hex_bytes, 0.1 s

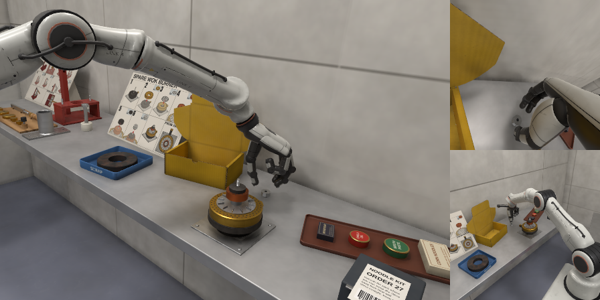R 157 427 887, 0 100 0, 99 0 15, 45, tips 21 33 177, 34 100 178, 9 100 178, -14 57 94, -30 56 85. Camera 1285, 3 36 93, 100 -7 0

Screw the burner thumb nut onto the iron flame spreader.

803807812800800800A9B800800800800800800800800800800800800800800800
